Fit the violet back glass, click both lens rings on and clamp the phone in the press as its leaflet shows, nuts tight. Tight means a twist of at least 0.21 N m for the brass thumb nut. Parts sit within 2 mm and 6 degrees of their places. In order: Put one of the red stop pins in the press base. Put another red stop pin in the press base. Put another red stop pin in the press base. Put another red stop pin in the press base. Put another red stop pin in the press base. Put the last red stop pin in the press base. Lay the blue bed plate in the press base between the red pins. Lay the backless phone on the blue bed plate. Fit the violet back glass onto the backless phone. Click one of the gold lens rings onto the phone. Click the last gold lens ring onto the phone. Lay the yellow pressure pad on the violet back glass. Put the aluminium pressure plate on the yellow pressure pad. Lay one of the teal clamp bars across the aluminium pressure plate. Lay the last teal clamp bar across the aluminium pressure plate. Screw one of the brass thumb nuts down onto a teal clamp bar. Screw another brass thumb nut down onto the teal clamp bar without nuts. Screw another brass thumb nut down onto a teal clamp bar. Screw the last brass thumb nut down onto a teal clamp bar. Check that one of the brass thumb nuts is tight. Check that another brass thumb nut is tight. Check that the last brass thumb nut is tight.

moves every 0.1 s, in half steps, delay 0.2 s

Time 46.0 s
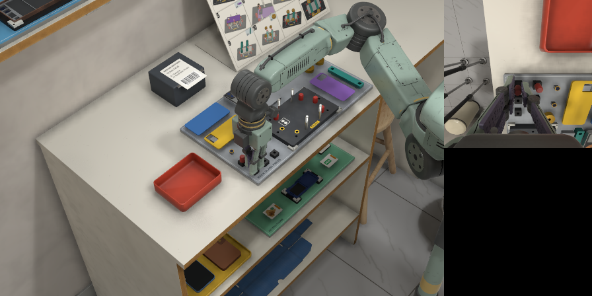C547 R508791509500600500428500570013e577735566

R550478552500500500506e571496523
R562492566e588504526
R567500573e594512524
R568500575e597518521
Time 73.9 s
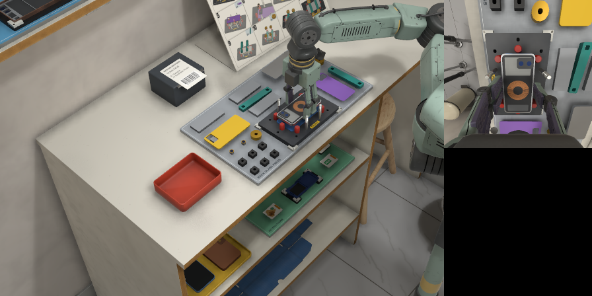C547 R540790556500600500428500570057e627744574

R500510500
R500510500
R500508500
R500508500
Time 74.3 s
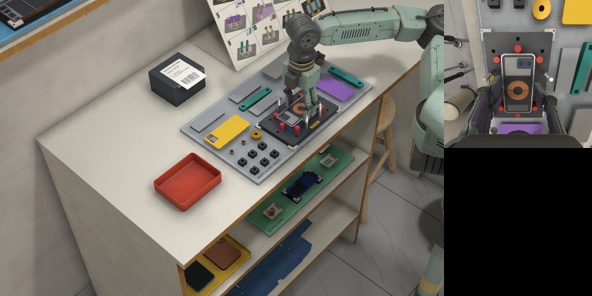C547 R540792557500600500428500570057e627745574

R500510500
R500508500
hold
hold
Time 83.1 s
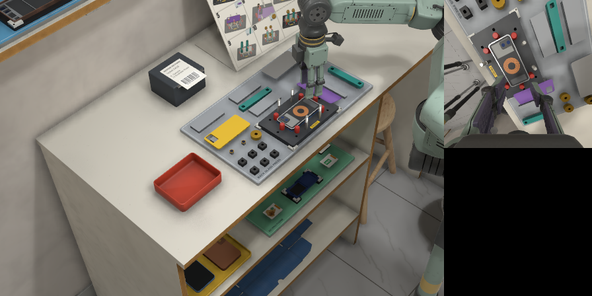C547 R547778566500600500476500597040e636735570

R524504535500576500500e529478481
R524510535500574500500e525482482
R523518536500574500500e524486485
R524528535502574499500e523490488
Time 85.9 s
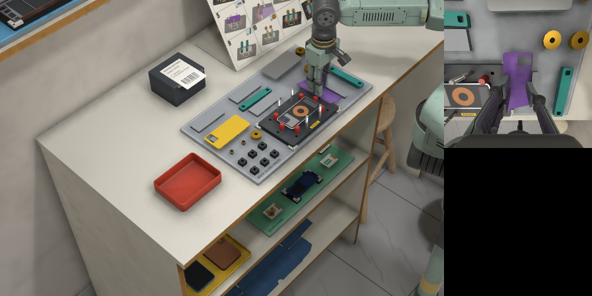C547 R556794581500600500570500572030e645734566

R497504497
hold
R497504499
hold
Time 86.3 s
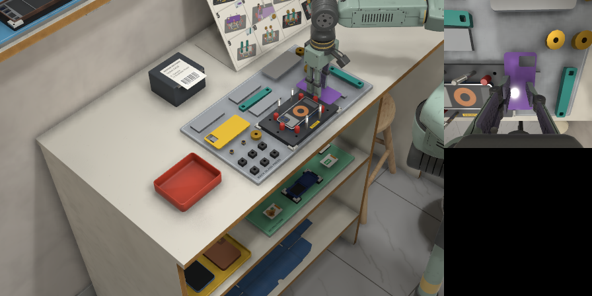C547 R555795580500600500570500572030e644734566

R500504500
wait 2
R503504503
R507504506
R509504509
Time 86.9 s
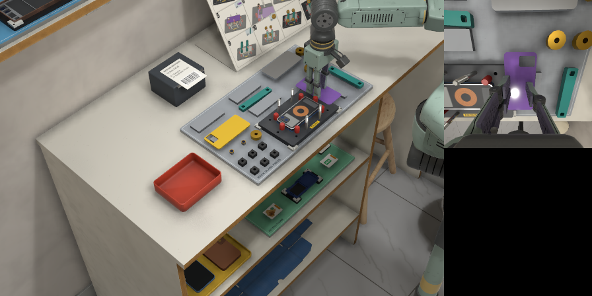C547 R555795580500600500570500572030e644734566

R509504511
R509504509
R509504509e505494496
R508504508
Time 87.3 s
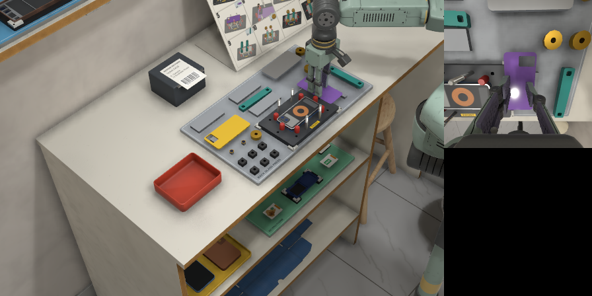C547 R556795581500600500569500572030e646735566

R508502508
R507502506
R507502506
hold
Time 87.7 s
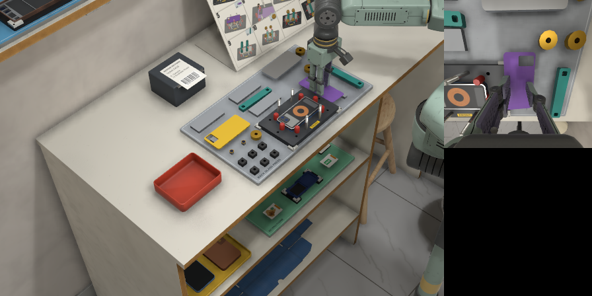C547 R558795583500600500570500572030e646734565

hold
hold
R500502500
R501504502
R502506504
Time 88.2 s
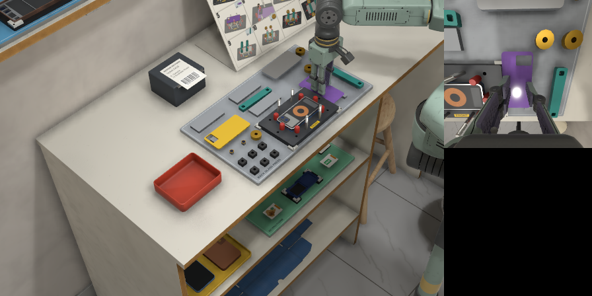C547 R558795583500600500570500572030e647734565

R504506505
R504506505
R506504504
R508502503
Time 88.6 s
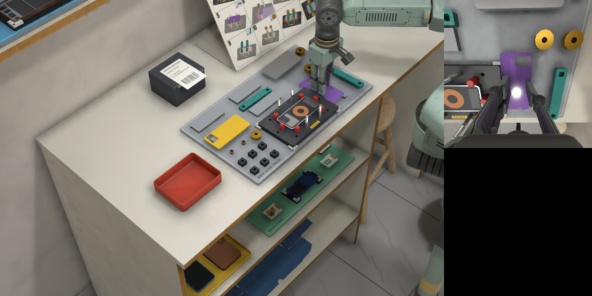C547 R559796584500600500570500572030e647735565

R511502504
R512504503
R514504502
R514502502
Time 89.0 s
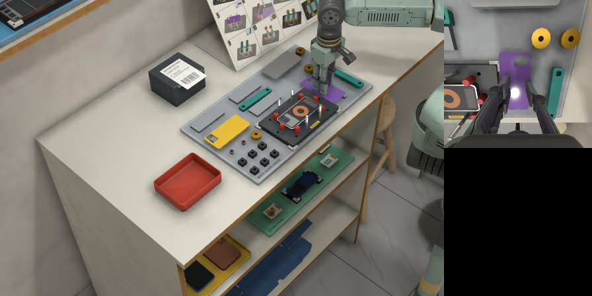C547 R561796585500600500570500572030e649735564

R512504503
hold
R503502501
R501498502
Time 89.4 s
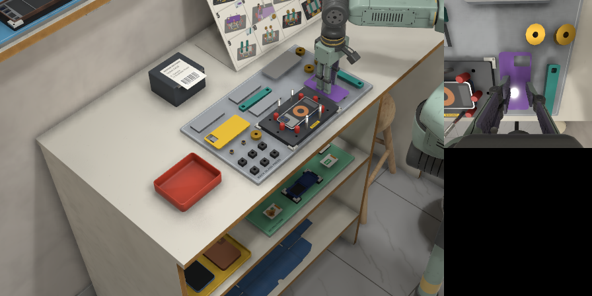C547 R563796585500600500570500572030e651736563

R501492502500502500536
R501488502
R499486503500500500500
hold
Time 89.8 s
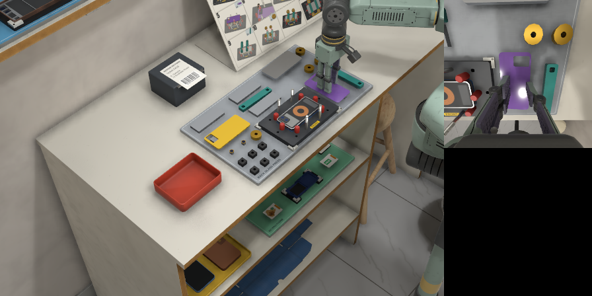C547 R563795586500600500570500571036e651735563

hold
hold
hold
hold
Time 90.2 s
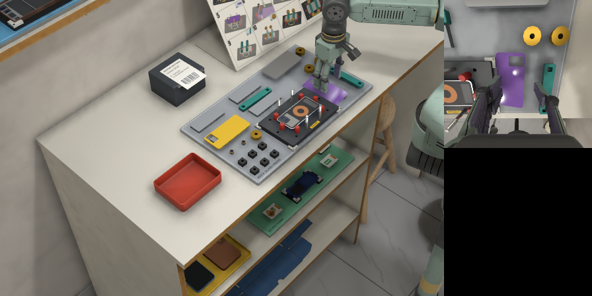C547 R563794586500600500570500572066e650735563

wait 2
R494498496500500500460
R490498491500500500460
R485500487500500500460e490492502
R486504489500500500460e490492502
R492504492500500500463
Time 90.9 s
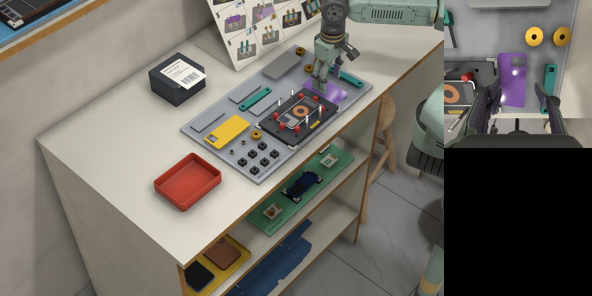C547 R562794585500600500570500572058e649734564

R498506496
R500506500
R500508500
R500508500
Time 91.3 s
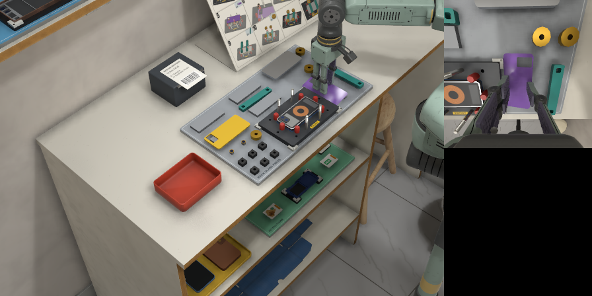C547 R560795583500600500570500572024e648734564

R500508500
R500506500
R500504500
R500504500
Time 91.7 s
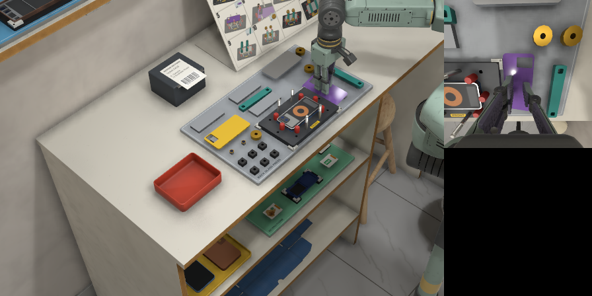C547 R560796583500600500570500571018e648735564

hold
R503504503
R508504508
R509504511
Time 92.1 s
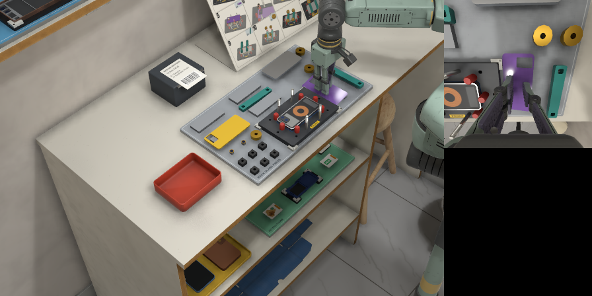C547 R560796583500600500570500571018e648735564

R510504513
R511504510
R510504509
hold
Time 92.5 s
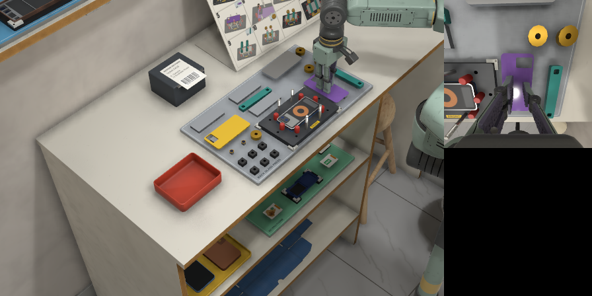C547 R562796585500600500570500571018e650736564

hold
hold
R501502502
R501498502
R500494500
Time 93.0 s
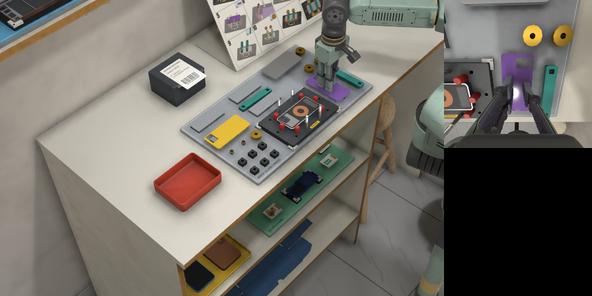C547 R563796586500600500570500571018e650736564

R500490500
R500488500500500500540
R500490500500502500540
R499494498500502500540
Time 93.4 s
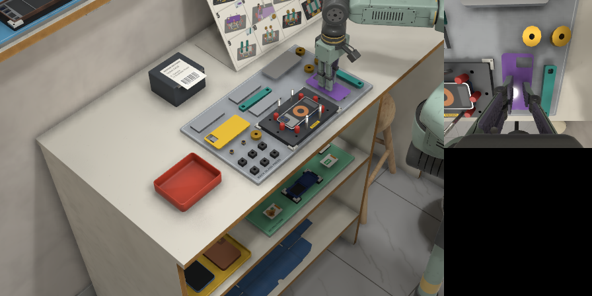C547 R563795587500600500570500571018e650736563

R499496498500502500539
hold
hold
hold
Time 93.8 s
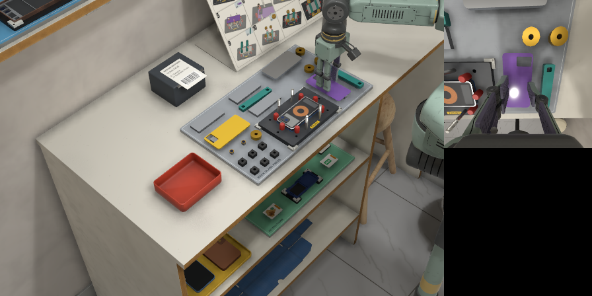C547 R563794586500600500571500571045e650735563

hold
hold
hold
R498510501
R498520501e501504502
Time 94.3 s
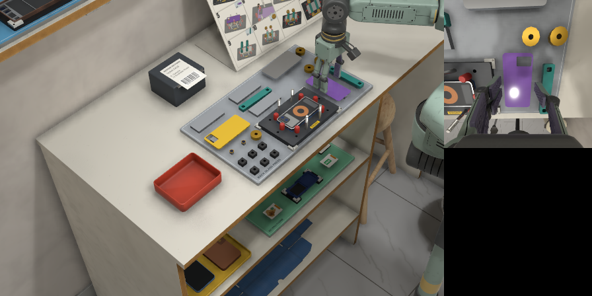C547 R563794586500600500571500571063e650735563

R498522501e496500502
R500514500e500500500
Re501506502
R502502499500502500500
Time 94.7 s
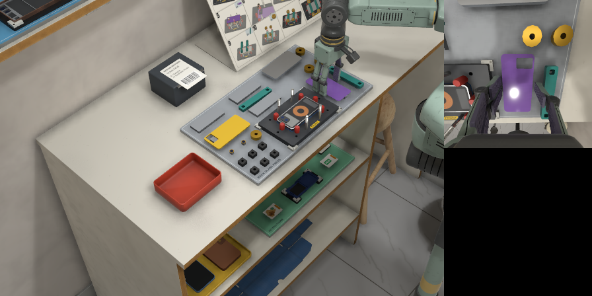C547 R562797587500600500571500571063e650735564

hold
hold
R498500501500500500491
hold
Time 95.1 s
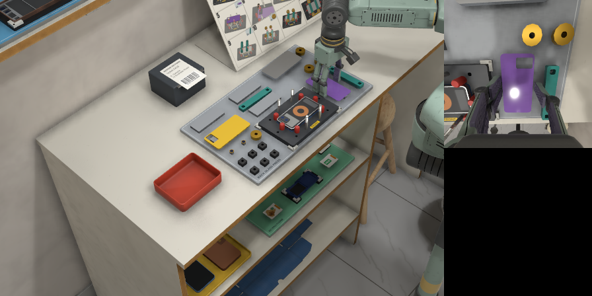C547 R563797586500600500572500570063e650736564

hold
hold
hold
hold
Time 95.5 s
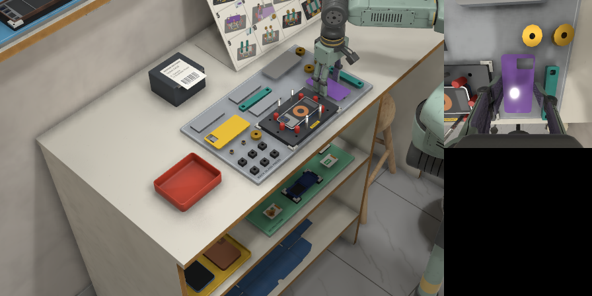C547 R563797586500600500572500570057e650736564

R500492500
R500482500500498500500
R496460495500490500500
R489442485500478500500e489474496
R475434469500454500500e480474500
